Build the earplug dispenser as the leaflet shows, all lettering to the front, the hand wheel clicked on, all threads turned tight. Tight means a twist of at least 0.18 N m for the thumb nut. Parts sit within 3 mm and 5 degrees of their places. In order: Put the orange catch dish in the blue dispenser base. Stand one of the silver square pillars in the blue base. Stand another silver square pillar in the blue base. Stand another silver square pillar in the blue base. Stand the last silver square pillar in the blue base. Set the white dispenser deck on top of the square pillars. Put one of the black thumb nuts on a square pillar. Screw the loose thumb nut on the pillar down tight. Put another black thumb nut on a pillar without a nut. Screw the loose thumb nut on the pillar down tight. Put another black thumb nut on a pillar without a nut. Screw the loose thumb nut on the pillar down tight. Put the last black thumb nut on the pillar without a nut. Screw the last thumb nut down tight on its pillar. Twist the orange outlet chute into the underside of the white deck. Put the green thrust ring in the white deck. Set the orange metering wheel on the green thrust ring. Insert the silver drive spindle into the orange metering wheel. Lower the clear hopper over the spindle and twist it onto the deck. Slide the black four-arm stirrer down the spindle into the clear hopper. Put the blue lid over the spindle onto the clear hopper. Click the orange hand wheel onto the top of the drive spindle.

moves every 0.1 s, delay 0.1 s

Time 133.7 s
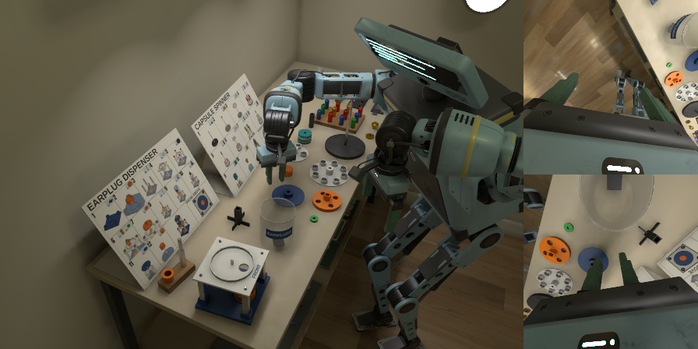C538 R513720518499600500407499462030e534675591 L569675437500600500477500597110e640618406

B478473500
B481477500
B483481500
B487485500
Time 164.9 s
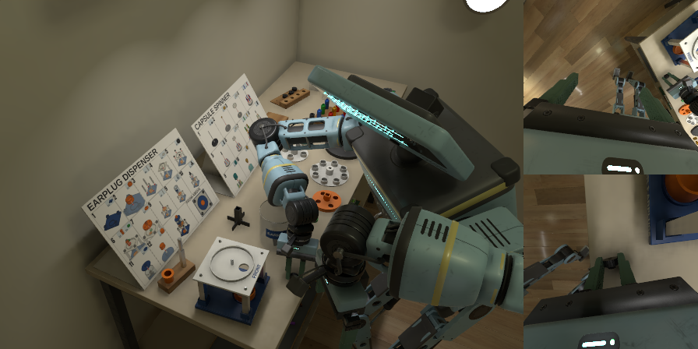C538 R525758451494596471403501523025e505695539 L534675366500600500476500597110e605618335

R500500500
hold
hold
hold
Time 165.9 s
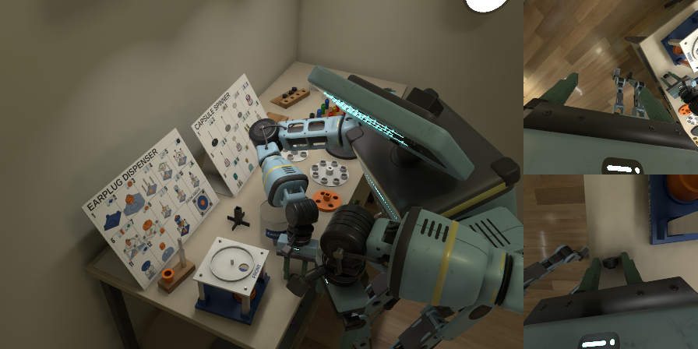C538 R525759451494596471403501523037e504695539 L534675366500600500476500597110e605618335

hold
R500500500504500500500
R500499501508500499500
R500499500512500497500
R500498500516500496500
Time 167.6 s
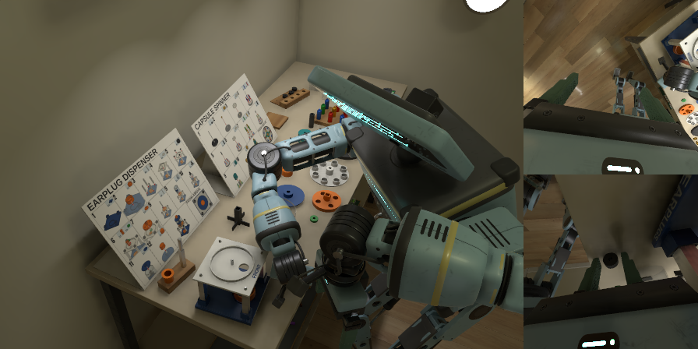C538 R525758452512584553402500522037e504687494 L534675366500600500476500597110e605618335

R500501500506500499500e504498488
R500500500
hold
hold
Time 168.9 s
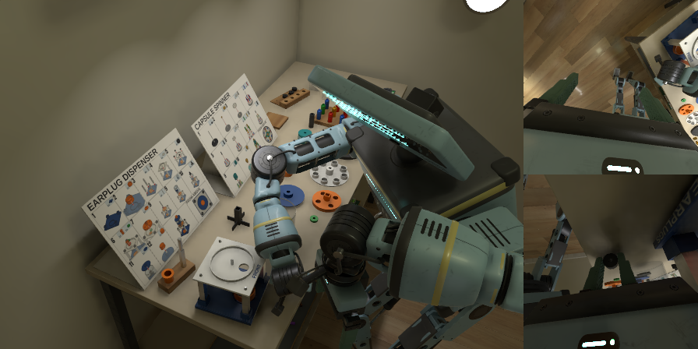C538 R525758452514578562403500522025e506684487 L534675366500600500476500597110e605618335

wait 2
R500493500498501500500
R501488499496503501500
R501490499491506502500
R502495499487509504500
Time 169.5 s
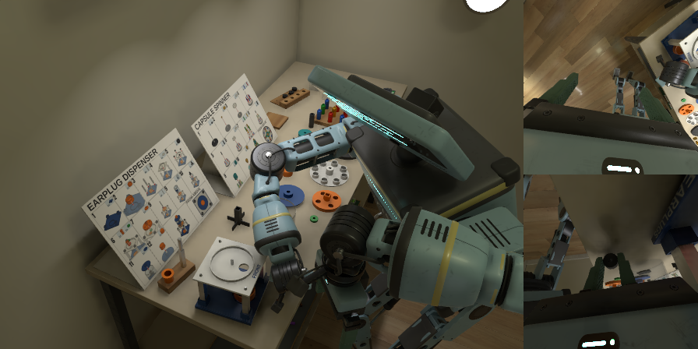C538 R526755452515580557403500525025e504681491 L534675366500600500476500597110e605618335

R502498499486510505500
R502500499486510505500
R502501498486511506500
R501501498486511507500
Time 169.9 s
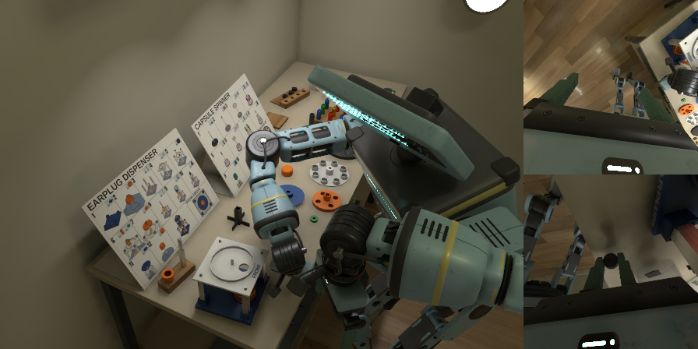C538 R527754451515592537408500539025e501679503 L534675366500600500476500597110e605618335

R501501498486510507500
R501501499486510507500
R501501499486511508500
R500501499487511509500
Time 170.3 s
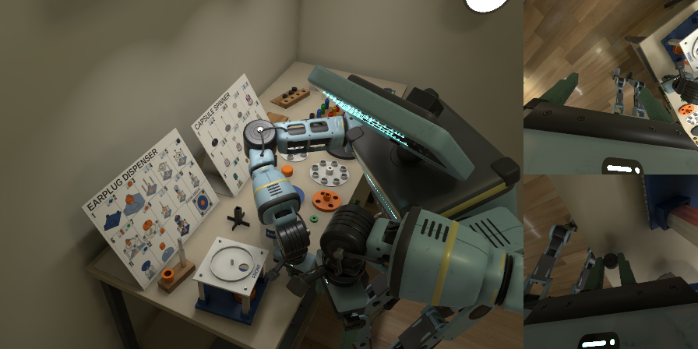C538 R527755450509599514416500554025e499677514 L534675366500600500476500597110e605618335

R499501499488510509500
R499501499488510510500
R500500499488510511500
R499500499489510511500
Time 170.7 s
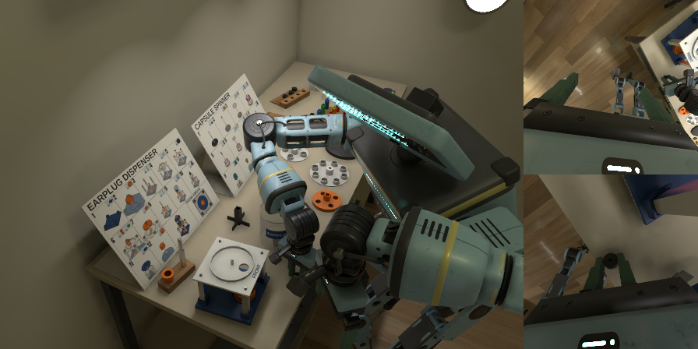C538 R527755450496600495425500566025e499678520 L534675366500600500476500597110e605618335

R499500500489510511500
R499500500490510511500
R499499500490511512500e500507500
R498498501491511513500
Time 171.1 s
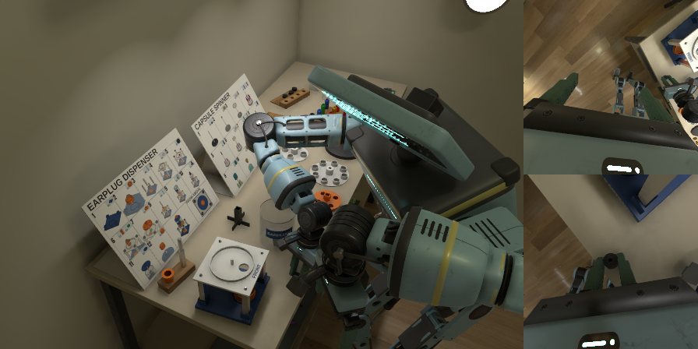C538 R527755450480596483434500575025e499680523 L534675366500600500476500597110e605618335

R498498501491510513500
R499499501491510513500
R499499502492510514500
R498498502493511514500
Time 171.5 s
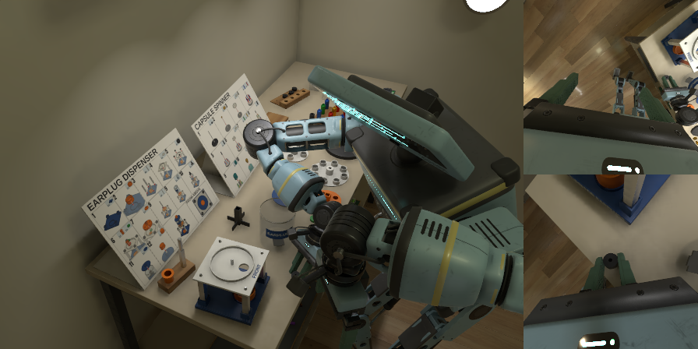C538 R526754450457586474449501586025e500688519 L534675366500600500476500597110e605618335

R498499502494511514500e503517479
R499500502494510515500e503511471
R499500502495509514500e504505466
R499501502496509513500e504503467
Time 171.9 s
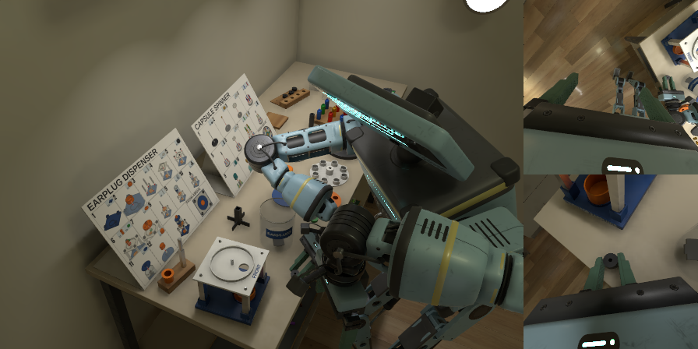C538 R525754451436572474463500593025e502693508 L534675366500600500476500597110e605618335

R499505502497507509500e505503474
R500507501498504505500e504503483
R500505501
hold
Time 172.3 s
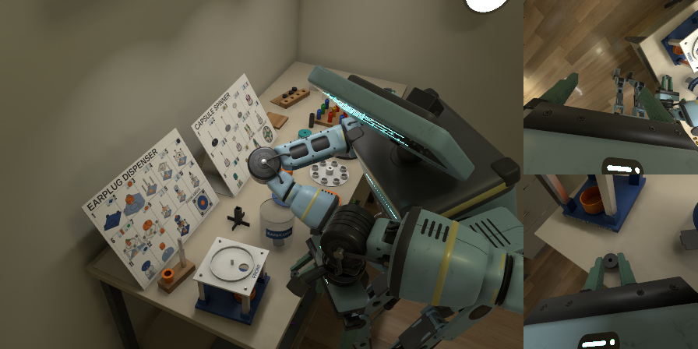C538 R525755452426563477471501596025e503694501 L534675366500600500476500597110e605618335

hold
hold
R500502500
R500504500e501498495
R500505500e501496493
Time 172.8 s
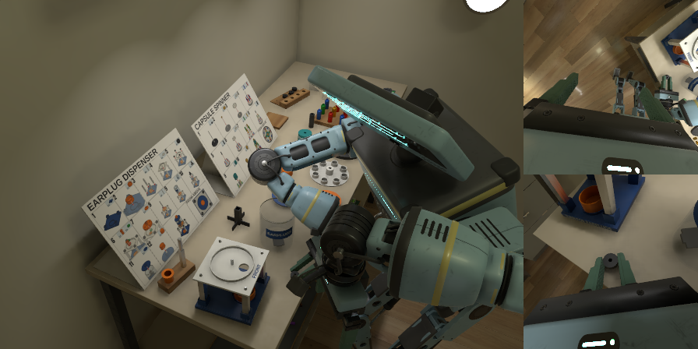C538 R525756452426563477471501596025e503694500 L534675366500600500476500597110e605618335

R500505500e501496493
R500506500e501498494
R500505500e501498495
R500500500e500501502
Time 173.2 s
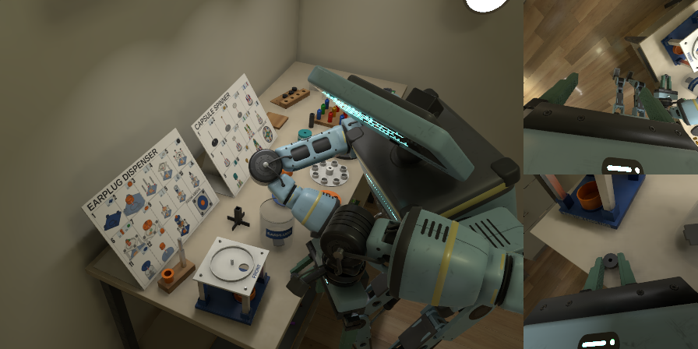C538 R525758452426563477471501596025e504692498 L534675366500600500476500597110e605618335

hold
hold
hold
hold
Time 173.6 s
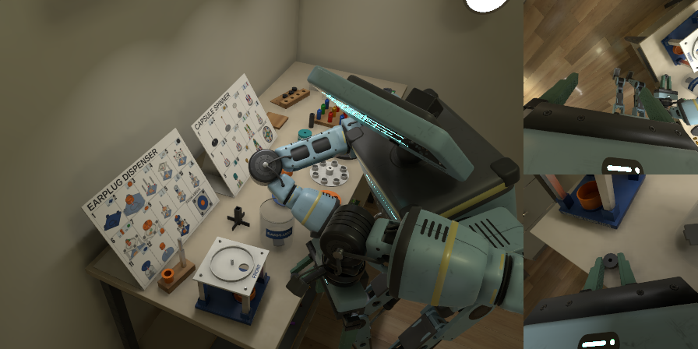C538 R525758452426563477471501596025e503693498 L534675366500600500476500597110e605618335

hold
R499500500500500500512
hold
hold
hold
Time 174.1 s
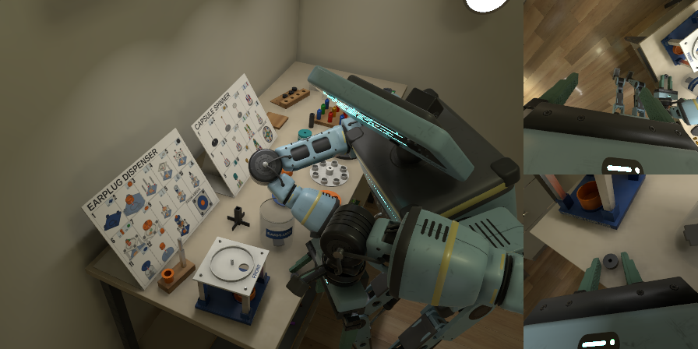C538 R525758452426563477471501596037e503693498 L534675366500600500476500597110e605618335

R501497500
R505490501500499500500e500488491
R507486501501497499500e498478489
R505489500502492495500e496473501
R502494499503488492500
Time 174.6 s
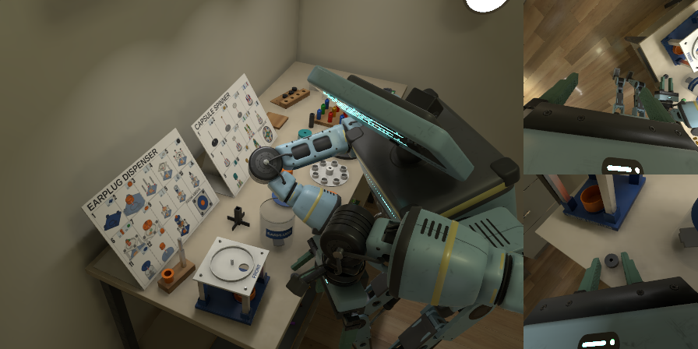C538 R527754452428564475467500594037e503685496 L534675366500600500476500597110e605618335

R501497499504485491500
R501498498505485490500
R501499497506485491500
R500499497506484491500
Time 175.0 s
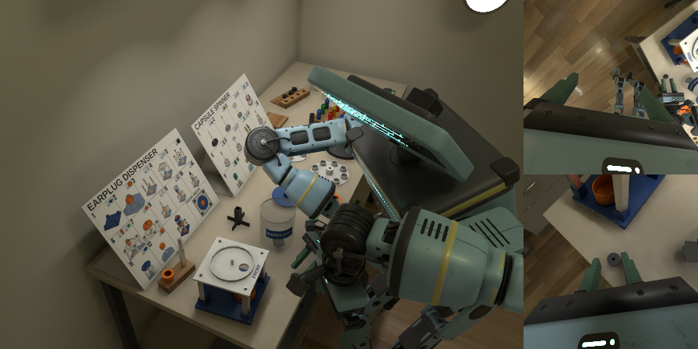C538 R527753452441574467450500587037e500676503 L534675366500600500476500597110e605618335

R500499499506484491500
R500499499506485492500e500479523
R500500499507485492500e501486523
R500500499508485492497e501489522
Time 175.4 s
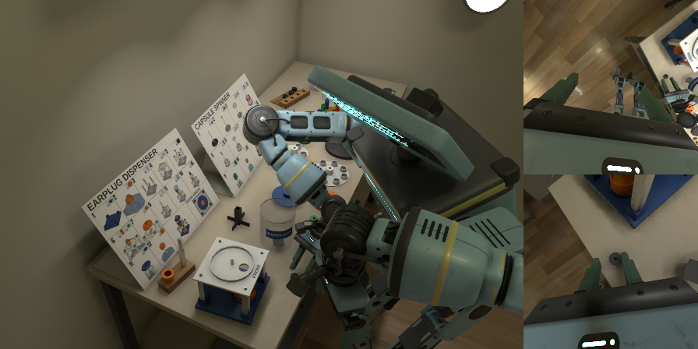C538 R527752451459583462431499573037e500665513 L534675366500600500476500597110e605618335

R500499500508485493500e502490517
R499499500508484494500e502488513
R499499500508484494500
R499499500509485495500e503481497
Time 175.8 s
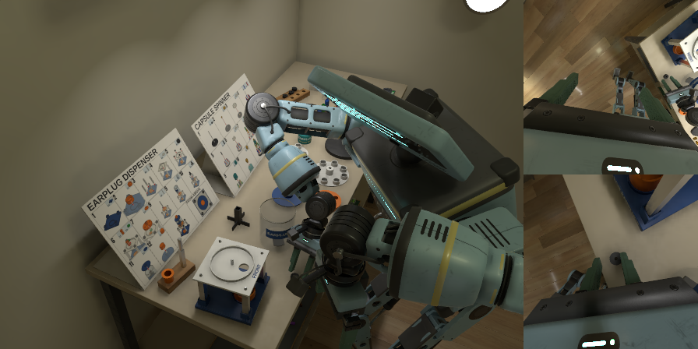C538 R527752451477591466417499555034e500661521 L534675366500600500476500597110e605618335

R500499501509485495500
R500499501509485495500e503485495
R499499501510484496500e502491494
R498499501510484497500
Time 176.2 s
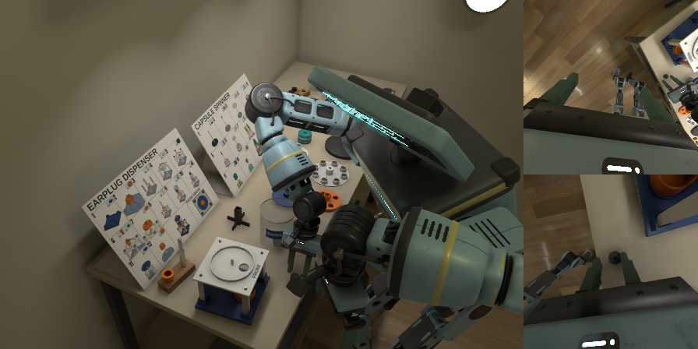C538 R527751451492597476405500532034e502652518 L534675366500600500476500597110e605617335

R498499502510484498500
R498498501510485498500
R499498501510485499500
R498498502509486499497
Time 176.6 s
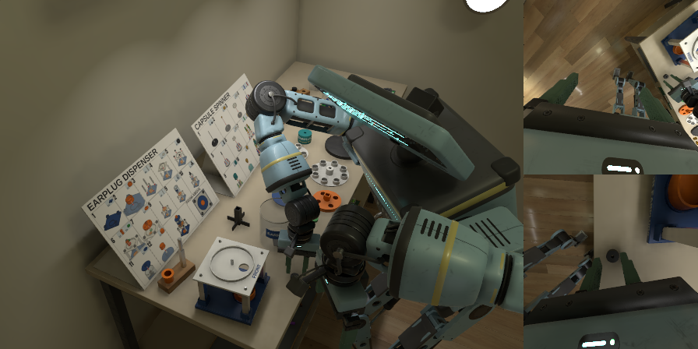C538 R526751451499599490400500509034e504648512 L534675366500600500476500597110e605617335

R498499502507489500500
R498499501505493500500
R500499500503496500500
R500500500
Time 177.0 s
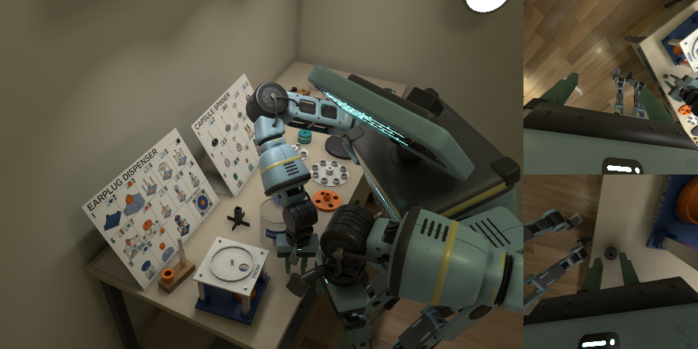C538 R526750452500600499400500495031e504648509 L534675366500600500476500597110e605617335

hold
hold
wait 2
R500508500e500502495
R500516500
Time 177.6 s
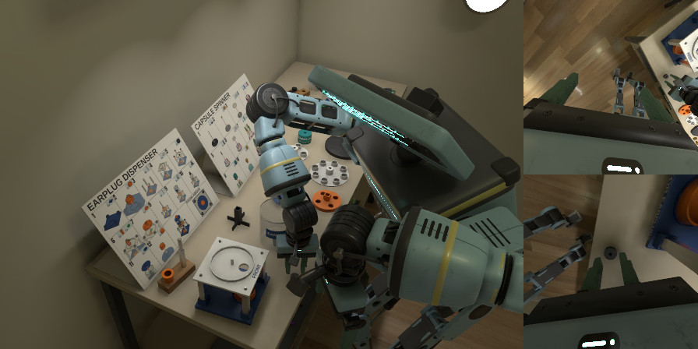C538 R526750452500600500400500494031e504648508 L534675366500600500476500597110e605617335

R500518500
R500514500
R501509500
R500503500
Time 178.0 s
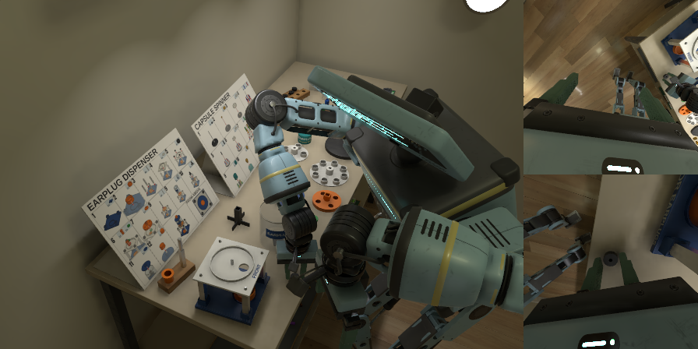C538 R526757452500600500400500494031e503652505 L534675366500600500476500597110e605618335

hold
R500500500500500500484
hold
hold
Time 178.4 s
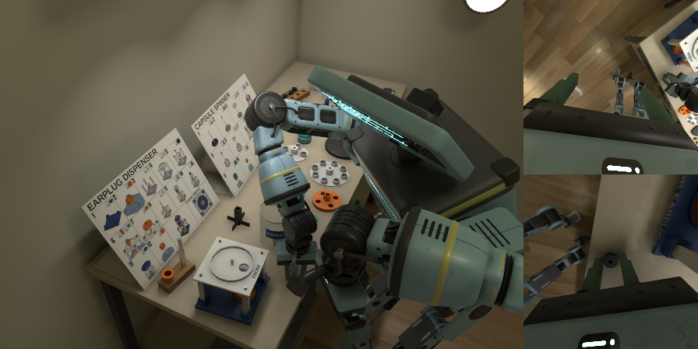C538 R526758452500600500400500494028e503652505 L534675366500600500476500597110e605618335

hold
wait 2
R500489500
R499477500
R498463499
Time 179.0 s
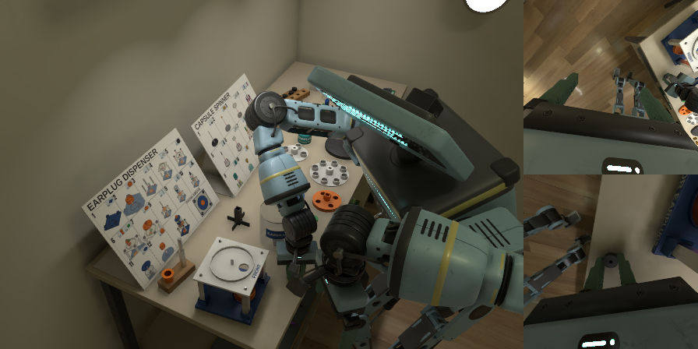C538 R526756452500600500400500494025e503651506 L534675366500600500476500597110e605618335

R497454497501498500500e509471514
R490452490501492500500e509474512
R482455483501487499500e506485508
R477460478500484499500e504492503
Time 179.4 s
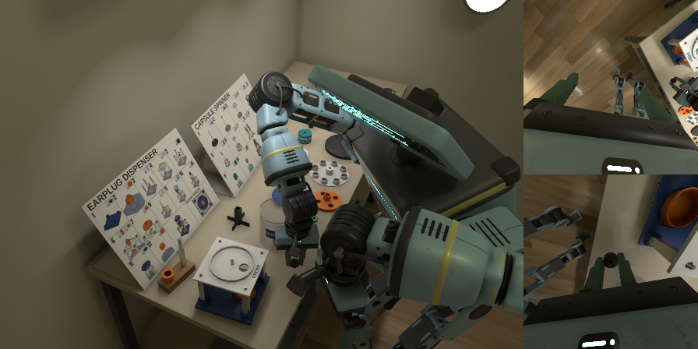C538 R523736449499600500401499486025e507639512 L534675366500600500476500597110e605618335

R474464476500483500500
R474473476500482500500
R474482476500481500500
R474491476500481500500
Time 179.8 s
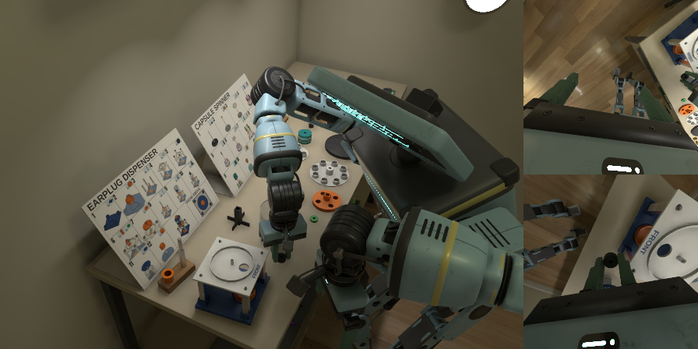C538 R512721439500600500408500461025e507640510 L534675366500600500476500597110e605618335

R473494476500482500500
R474494475500482500500
R474494476499482501500
R476494477499482501500
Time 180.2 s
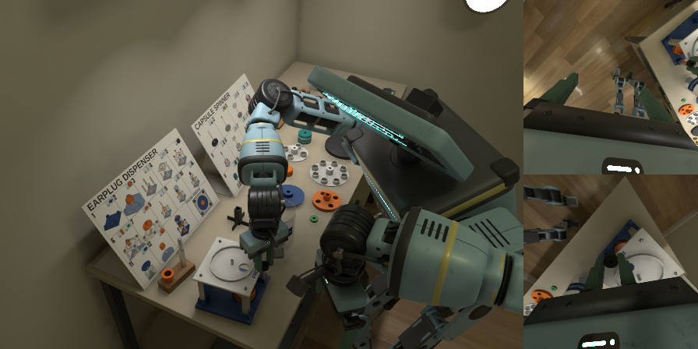C538 R502719429501600501420501440025e506644503 L534675366500600500476500597110e605618335

R478495480500484500500e502508479
R483496485500488500500
R489498490500492501500
R495499495
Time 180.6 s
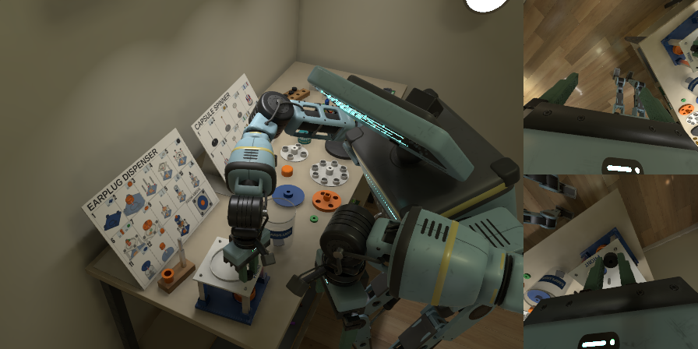C538 R493716421501600501436501424025e507648495 L534675366500600500476500597110e605618335

hold
hold
R500508500499500500500
R500515501
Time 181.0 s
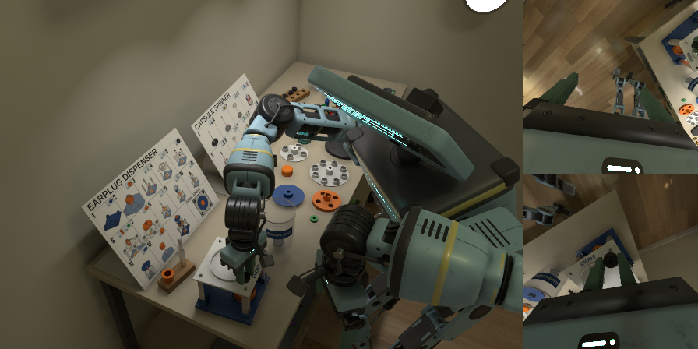C538 R492716420500600500438500422025e507649494 L534675366500600500476500597110e605618335

R501517501
R501513501
R501507500
R500502500
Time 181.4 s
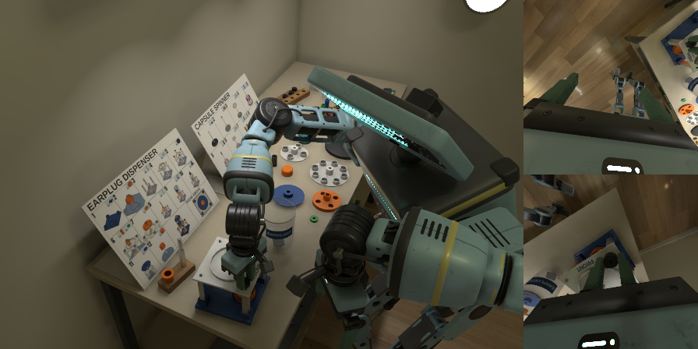C538 R492723420500600500438499421025e506652494 L534675366500600500476500597110e605618335

hold
hold
R500502500
R500504500
R500505500500500499500
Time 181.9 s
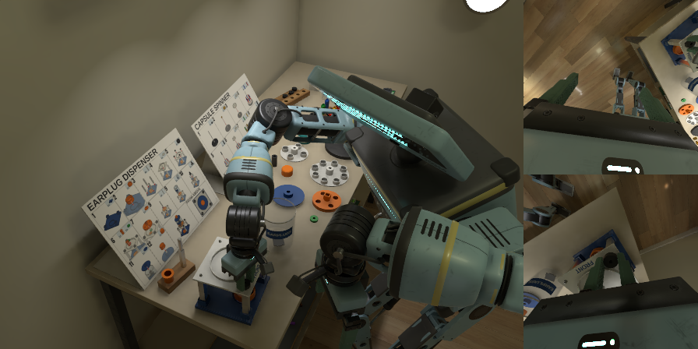C538 R492723420500600500438499421025e506652494 L534675366500600500476500597110e605618335

R500504500
R500502500
R500500500
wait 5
R500500500500521500500
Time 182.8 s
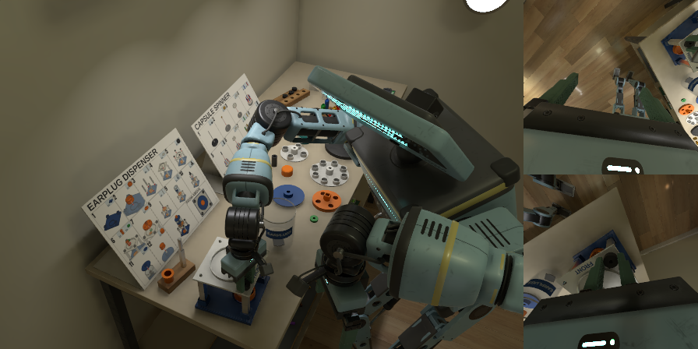C538 R492724420500600500438500421025e505653494 L534675366500600500476500597110e605618335

R500500500500543500500
R501500500500551500500
R500500500500551500500e504490496
R500500500500551500500
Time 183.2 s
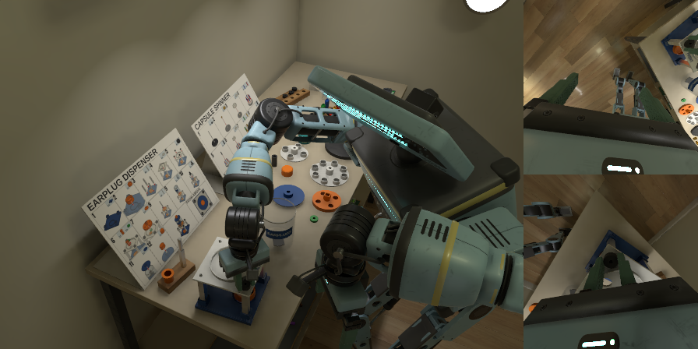C538 R492724420500600499408500461025e506651494 L534675366500600500476500597110e605618335

R500500500500552500500
R500500500500552500500
R500500500500551500500e507487495
R500500500500551500500
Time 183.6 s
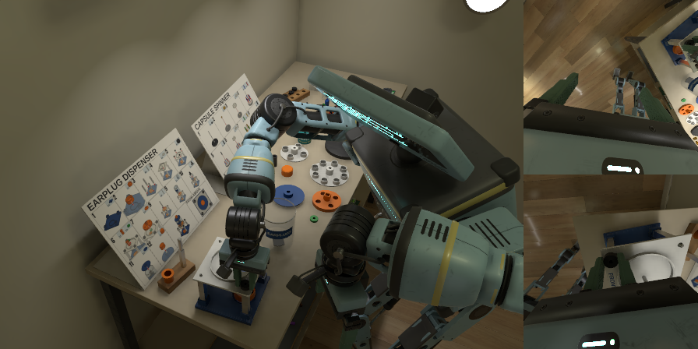C538 R492724420500600499407500536025e508647492 L534675366500600500476500597110e605618335

R500500500500552500500
R500500500500551500500
R500500500500551500500
R500500500500551499500e510487491
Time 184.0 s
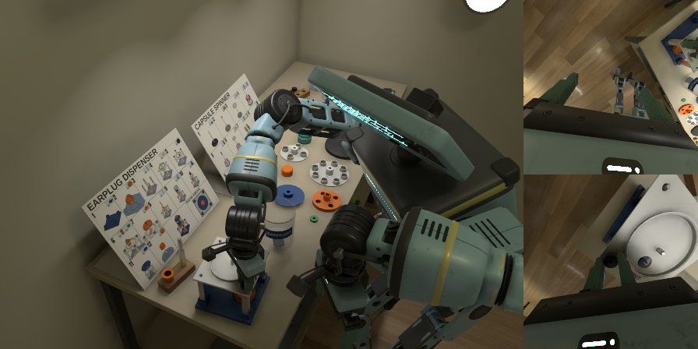C538 R492724420499600499458500591025e511642490 L534675366500600500476500597110e605618335

R500500500500552499500
R500500499500552500500e506494494
R500500500500551500500e503497497
R500500500500551500500e500500500
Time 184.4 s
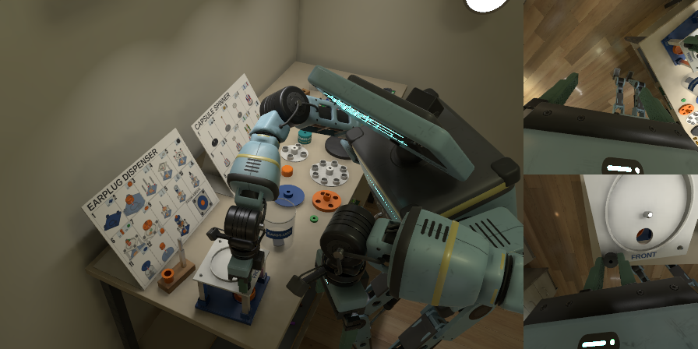C538 R492724420500600500533500594025e515638486 L534675366500600500476500597110e605618335

R500500500500551500500e500500500
R500500500500552500500e500500499
R500500500500548500510
R500500500500530500509
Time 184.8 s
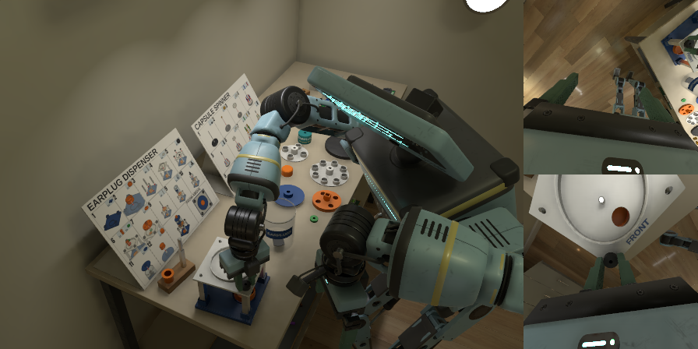C538 R492724420500600500593500537025e516637485 L534675366500600500476500597110e605618335

R500500499500511500500
hold
R500500500500500500500
hold
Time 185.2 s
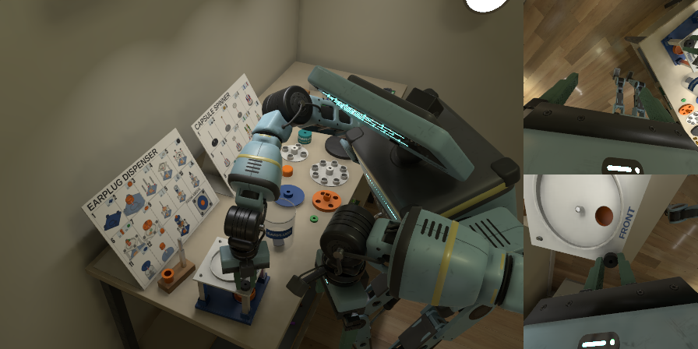C538 R492724420500600500598500519025e516636485 L534675366500600500476500597110e605618335

hold
hold
R500500500500496500500
R500500500500478500500
